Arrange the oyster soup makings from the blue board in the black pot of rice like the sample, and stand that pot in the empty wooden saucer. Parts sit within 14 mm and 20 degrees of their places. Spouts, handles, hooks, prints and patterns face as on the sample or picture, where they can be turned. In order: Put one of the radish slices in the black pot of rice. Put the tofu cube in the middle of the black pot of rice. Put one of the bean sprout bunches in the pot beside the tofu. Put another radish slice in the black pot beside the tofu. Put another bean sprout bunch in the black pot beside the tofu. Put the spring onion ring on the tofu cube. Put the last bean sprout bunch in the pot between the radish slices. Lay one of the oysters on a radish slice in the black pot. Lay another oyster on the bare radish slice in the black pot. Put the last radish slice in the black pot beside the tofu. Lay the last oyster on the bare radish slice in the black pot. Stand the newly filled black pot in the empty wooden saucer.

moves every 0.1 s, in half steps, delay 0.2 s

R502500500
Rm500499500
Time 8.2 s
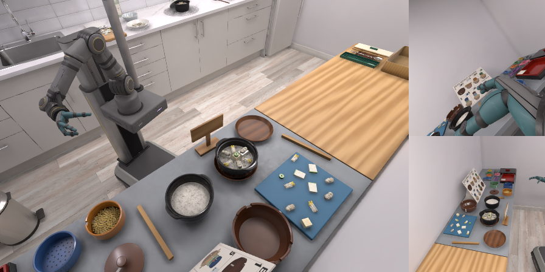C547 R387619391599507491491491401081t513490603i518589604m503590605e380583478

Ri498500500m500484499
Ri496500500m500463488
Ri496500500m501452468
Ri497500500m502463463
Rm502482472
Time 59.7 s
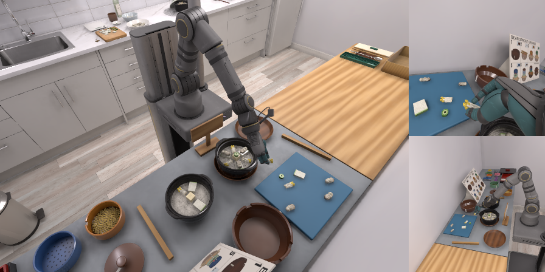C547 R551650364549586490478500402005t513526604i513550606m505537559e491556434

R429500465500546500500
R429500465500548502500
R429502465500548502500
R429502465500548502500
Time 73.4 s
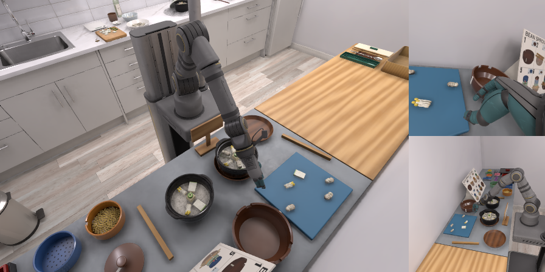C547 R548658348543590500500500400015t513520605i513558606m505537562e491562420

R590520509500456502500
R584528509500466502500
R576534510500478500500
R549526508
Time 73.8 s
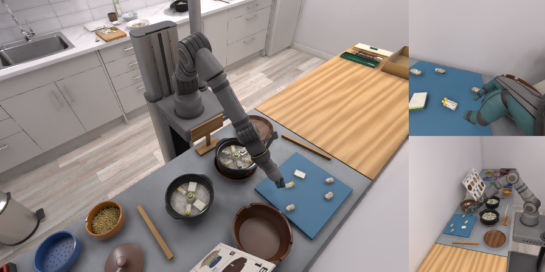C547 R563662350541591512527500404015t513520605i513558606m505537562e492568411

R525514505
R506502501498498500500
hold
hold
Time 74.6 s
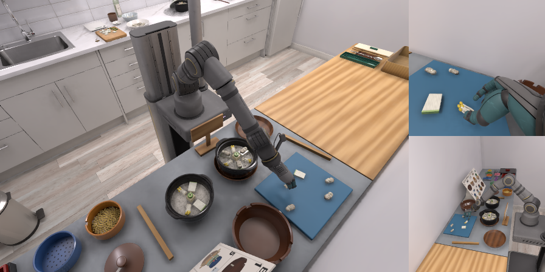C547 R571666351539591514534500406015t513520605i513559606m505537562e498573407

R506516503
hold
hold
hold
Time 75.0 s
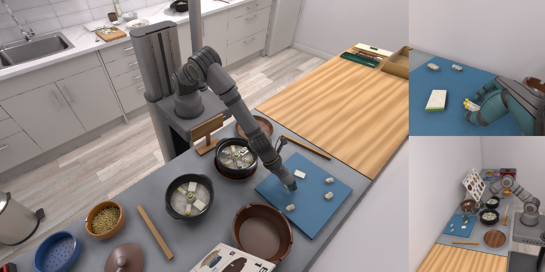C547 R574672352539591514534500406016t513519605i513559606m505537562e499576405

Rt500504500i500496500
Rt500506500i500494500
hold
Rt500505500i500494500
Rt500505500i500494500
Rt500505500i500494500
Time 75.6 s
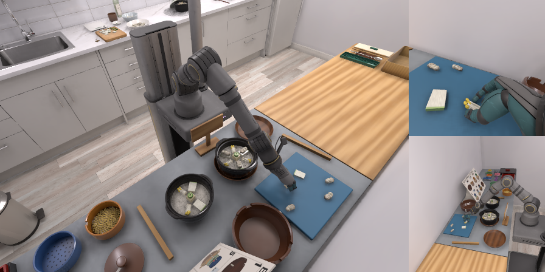C547 R574672352539591514534500406011t513523605i513556606m505537562e499577405

Rt500501499i500497499
Rt500503499i501495498m500500499
R500496498m500500498
R500482498t500506499i501495499m500500497
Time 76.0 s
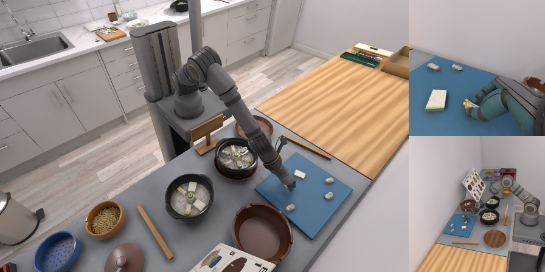C547 R574672352539591514534500406005t513526605i513551606m505537562e499577405

R494462499
R469444496
R439434494
R406440488
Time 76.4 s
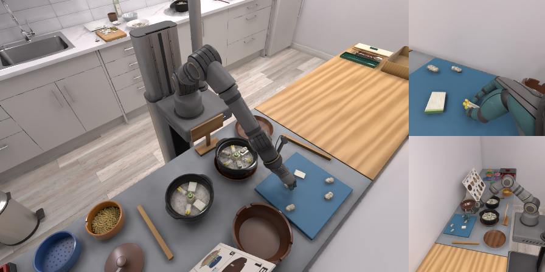C547 R574669352540591514534500406005t513526605i513551606m505537560e499575406

R385452486
R373464484502500500500
R371468484
R369470484
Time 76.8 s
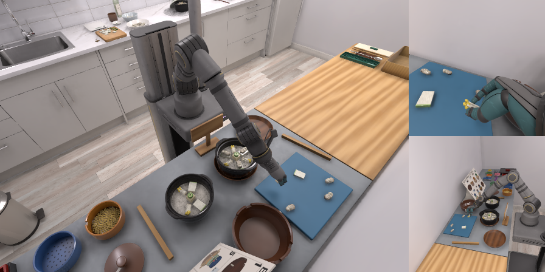C547 R560659350540591514534500406005t513526605i513551606m505537559e487568410

R369470482
R366472481
R367472483
R367472483e439494542
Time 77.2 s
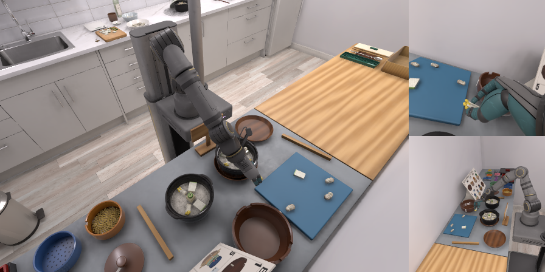C547 R538653348540591514534500406005t513526605i513551606m505537559e469565414

R369472482
R369478482
R373490482
R387526484
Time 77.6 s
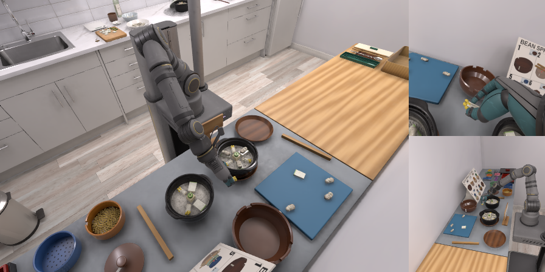C547 R517649345540591514534500406005t513526605i513551606m505537559e457564421

R412560487
R445582493
R475580497
R494564499
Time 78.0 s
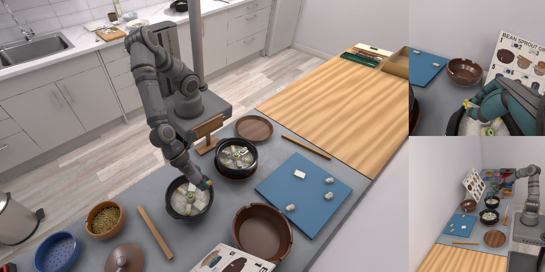C547 R496650343540591514534500406005t513526605i513551606m505537559e448567423

R500546500
R500526500
hold
Rt501505499m500500499
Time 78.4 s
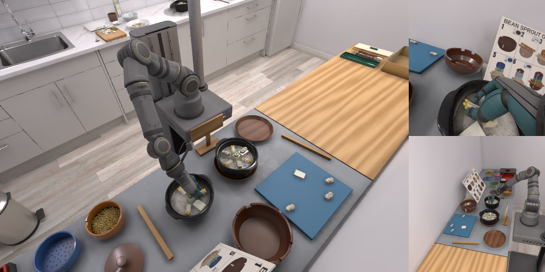C547 R491662342540590515534500406005t513526605i513551606m505537559e442574418

hold
hold
hold
hold
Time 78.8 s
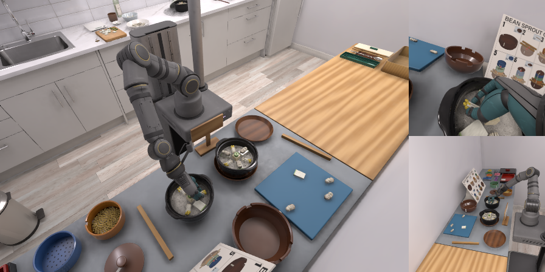C547 R491665342540591515534500406005t513526605i513551606m505537559e442575417

R502500500
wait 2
Rt501502499i500498499
Rt499500500i500499500
R502498498t500499500i500501500
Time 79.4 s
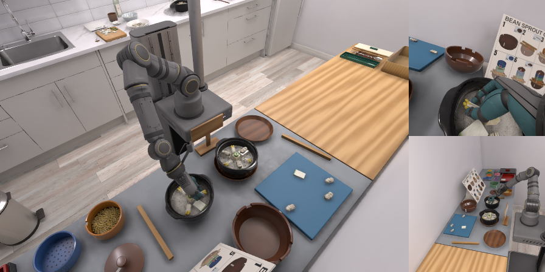C547 R491665342540591515534500406005t513526605i513551606m505537558e442575417

R502492498t500498500i500502500
R502476500t500498500i500503500
R506456499t500497500i500503500
R526436499t500495500i500506500m500500502
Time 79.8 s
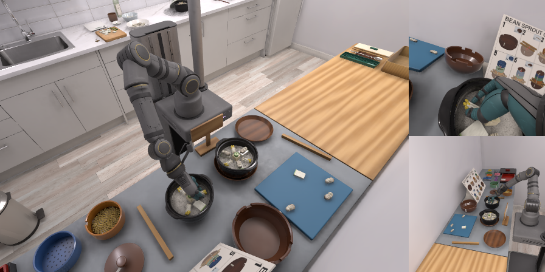C547 R491664342540591515534500406007t513525605i513552606m505537558e442575417

R554430497500496500500t500497500
R586448495500494500500
R610474494500492500500i499501499m500500502
R622496493500490500500
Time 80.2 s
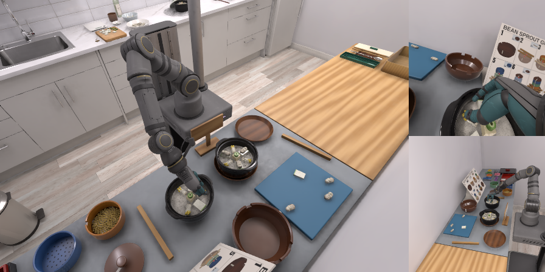C547 R495655342540591515534500406014t513520605i513557606m505537560e447569420

R626508492500490500500
R626512492500490500500m500500501
R626514492500490500500
R626514492500490500500
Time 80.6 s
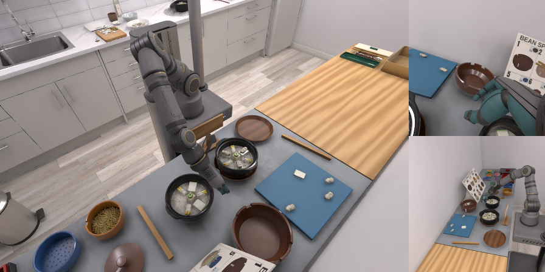C547 R515652341539591517539501408014t513520605i513558605m505537561e456568415

R626514492498490500500
R626514492498490498500
R626514494498490498500
R626514492500490500500
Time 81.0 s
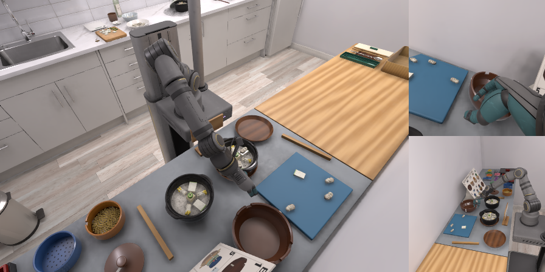C547 R537655339537591520545501411015t513520605i512558605m505537562e468571407

R626514494500490500500
R626514494500490500500
R626514494498490500500
R626512494498490500500
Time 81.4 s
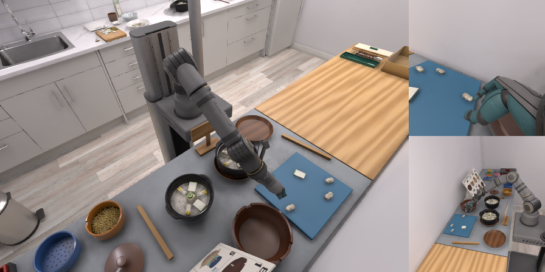C547 R559657338536591522551501414015t513520605i512558605m505537562e483576401

R626514494498492500500
R624516494500492498500
R620520495500492498500
R605526499
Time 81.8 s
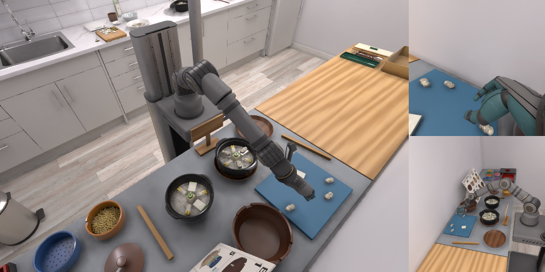C547 R578660337535591524555501417015t513520605i512558605m505537562e499585398

R581530504498496500500
R549524504
hold
hold
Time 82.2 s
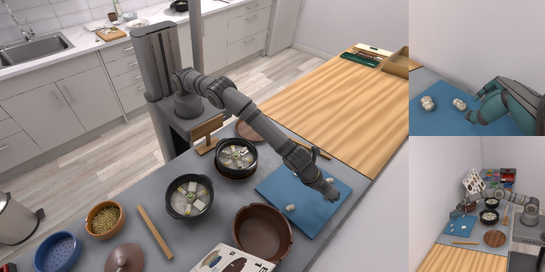C547 R598664337534591526559501419015t513520605i512558605m505537562e514601399

hold
hold
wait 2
R498498498
hold
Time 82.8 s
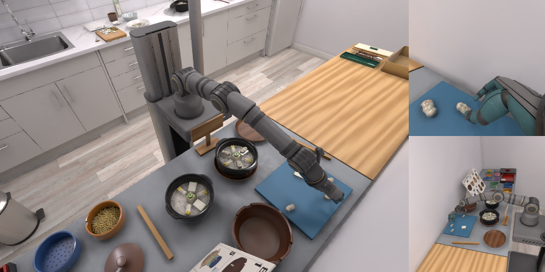C547 R603666337534591525559500420015t513520605i512558605m505537562e516605399

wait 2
R502512504t500498499i500503500
R509526507t500496499i500504500
R511532511t500496500
R509528509
R505516505
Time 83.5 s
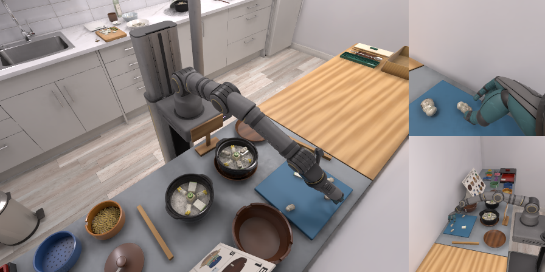C547 R603668337534591525559500420017t513519604i513560605m505537562e517606399

hold
hold
hold
Rt500505500i500498500
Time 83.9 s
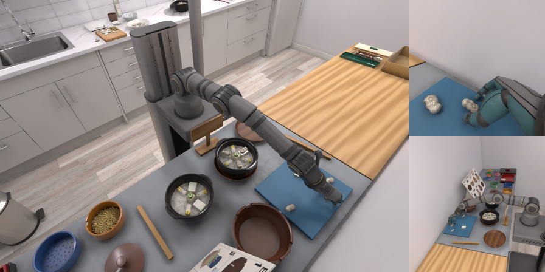C547 R604672339534591525559500420021t512516605i512562605m505537562e517608400

Rt500507500i500496500
hold
Rt500506499i500496500
Rt500505500i500496500
Rt500504500i500496500
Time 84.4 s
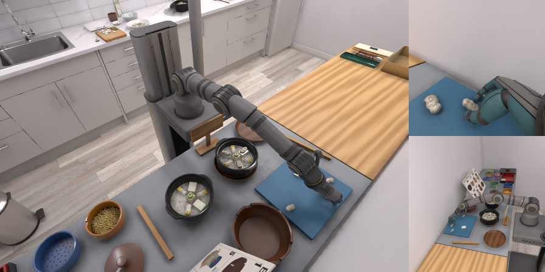C547 R604672339534591525559500420014t513521605i513559605m505537562e518608400

Rt500503500i500496500
Rt500504500i500496500
Rt500502499i500498499
Rt500503499i500498499m500500498
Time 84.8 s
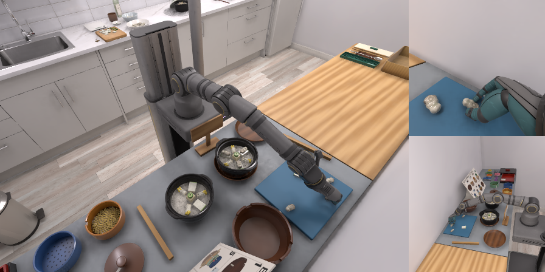C547 R604672339534591525559500420008t513526605i513555605m505537562e517608400

R500496500t500505499i501496499
R498480500m500500497
R492462499500502500500
R465446496500510500500
R435440496500518500500
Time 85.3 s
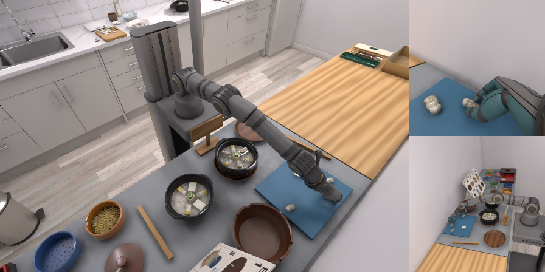C547 R604671339534591525559500420006t513527605i513555605m506537560e517607400

R405448496500528498500
R387462496502536500500
R376476496502540500500
R374482496502542502500
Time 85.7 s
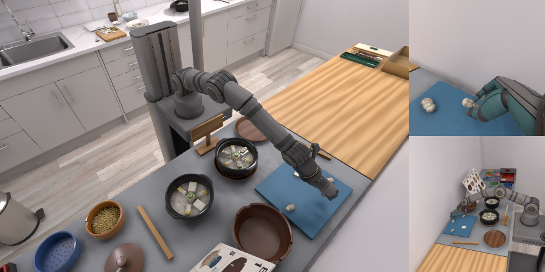C547 R598663338535591522554500416006t512527605i513555605m506537559e511592401

R374484496500542500500
R374486496500542502500
R374486496500542502500
R376486496502542502500
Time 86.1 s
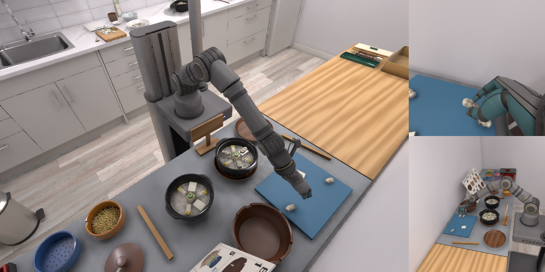C547 R577658337540590514532500405006t512527605i513555605m506537559e502576407

R376484496502542500500
R376484496500542500500
R376486494500542500500
R378486493500542502500
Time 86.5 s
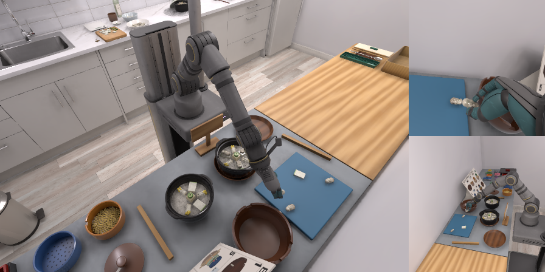C547 R553655336543590502504500400006t512527605i513555605m506537559e498567415

R378486493500542502500
R378484495500542502500
R378484495500542500500
R378486493500542500500
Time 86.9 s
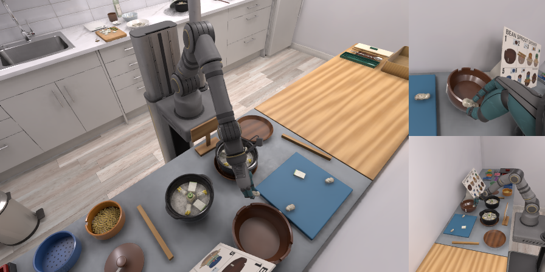C547 R534653335542590492482500402006t512527605i513555605m506537559e496562423

R378486493500542500500
R378490493500542502500
R382506493500540502500t502504499m500500499
R390528494502536502500
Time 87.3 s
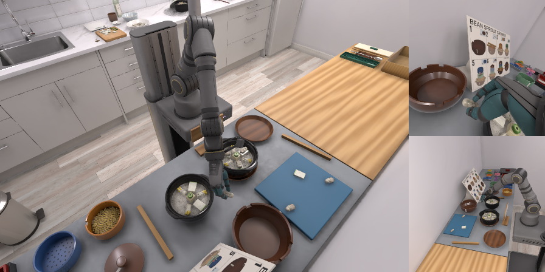C547 R510650334538590481455500411006t512527605i513555605m506537559e496560428

R419552494500526500500
R453564498500514500500
R480560499
R494546499
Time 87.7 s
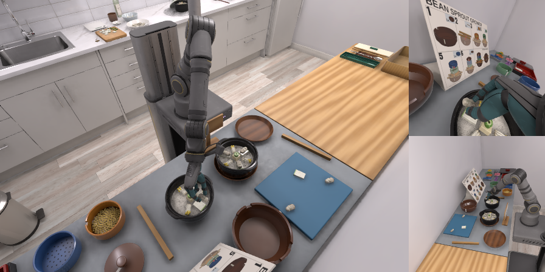C547 R491653333533590473437500422006t514527605i513555605m506537558e497561426

R500526500
hold
hold
Rt499504499
